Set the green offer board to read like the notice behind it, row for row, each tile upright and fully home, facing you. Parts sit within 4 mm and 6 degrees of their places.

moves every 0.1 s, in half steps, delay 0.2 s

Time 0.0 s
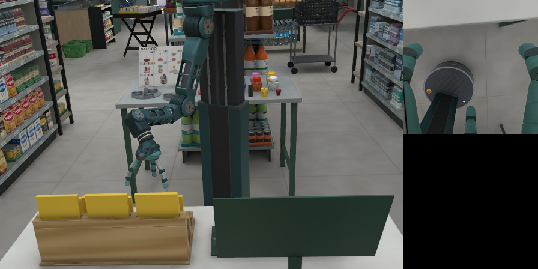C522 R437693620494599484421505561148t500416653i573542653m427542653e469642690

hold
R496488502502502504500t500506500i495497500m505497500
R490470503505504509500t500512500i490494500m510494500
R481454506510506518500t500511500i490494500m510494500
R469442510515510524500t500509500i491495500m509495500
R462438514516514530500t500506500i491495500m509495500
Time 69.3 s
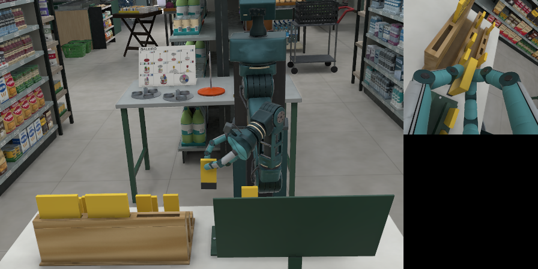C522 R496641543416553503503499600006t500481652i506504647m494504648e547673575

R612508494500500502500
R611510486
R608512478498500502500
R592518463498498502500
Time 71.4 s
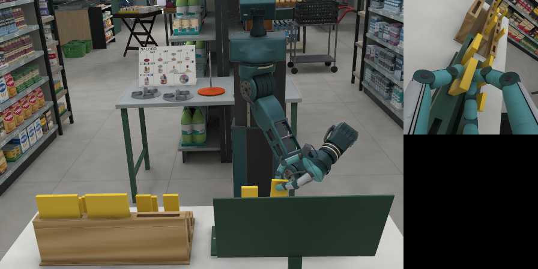C522 R547654530414551501502502600006t500481652i506504647m494504648e573674584

R500516502
hold
R500500500
hold
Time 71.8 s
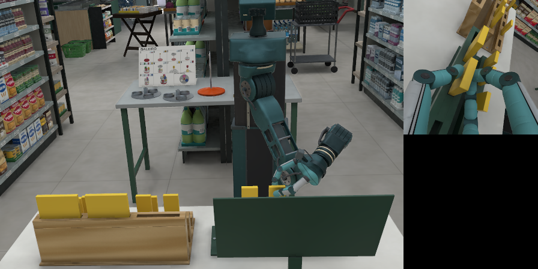C522 R546659530417556501502502600006t500481652i506504647m494504647e571676585

Rt500520489i486492489m515492489
Rt500507497i495497497m505497497
R500498500t500499500i501500500m499500500
Rt500499500i501501500m499501500
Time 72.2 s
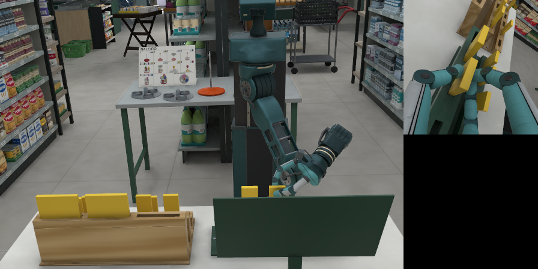C522 R546659530417556501502502600006t500480652i506504647m494504647e570676585

R500498500t500499500i502501500m498501500
R500498500t500499500i502501500m498501500
R500494500t500495499i508504501m492504501
R500478502t500489499i516509503m485508503
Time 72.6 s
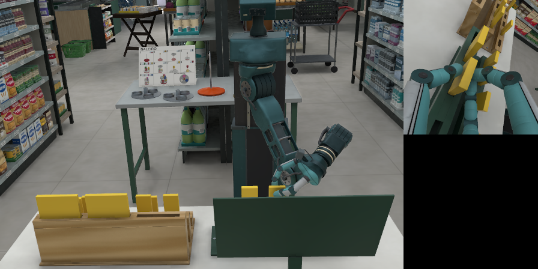C522 R546659530417556501502502600011t500477653i508505648m492505648e571676585

R499460504t500492500i514508504m486508504
R494452513t500497500i510506503m490506503
R485452524500502500500t500501500i505503502m494503502
R477462540
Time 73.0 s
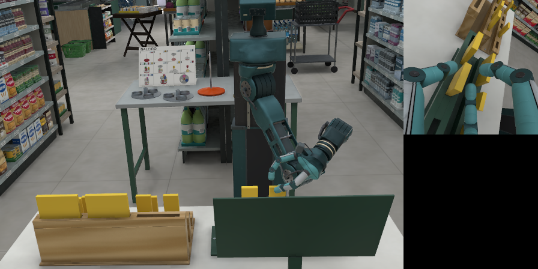C522 R545653531417556501502502600038t500468652i522513651m478512651e572673583

R467474551
R452490559502502502500i501501500
R440498561
R426506549502504502500
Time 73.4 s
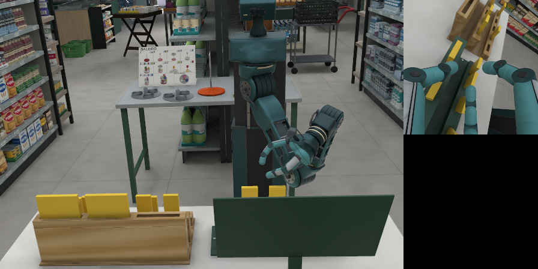C522 R540646540418557501502502600043t500469652i525515652m475515652e573672581

R416510534
R406514520
R398518509502502500500
R393518499
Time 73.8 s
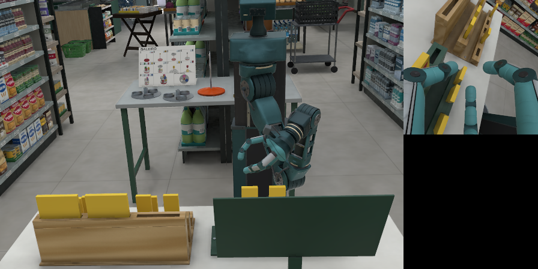C522 R523647549417556503504501600043t500469652i526515652m475515652e565677584

R392518495502502502500
R393518497
R393518501500500500500
R395518511
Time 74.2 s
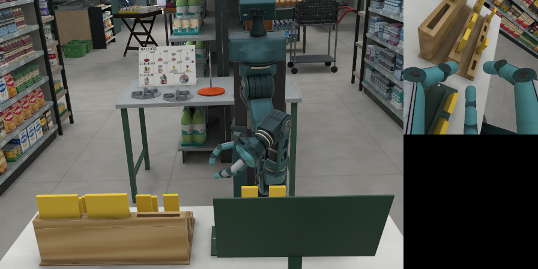C522 R503651549417556505506499600043t500469652i526515652m475515652e549681585

R394518519
R395516527
R398516533498498500500
R400516539
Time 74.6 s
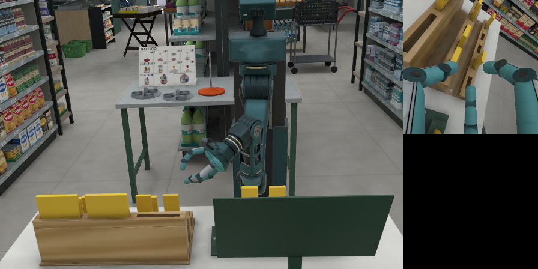C522 R480655552417556506506499600043t500469652i526515652m475515652e534683590

R401514542
R401512544
R402514548498498498500
R404514548
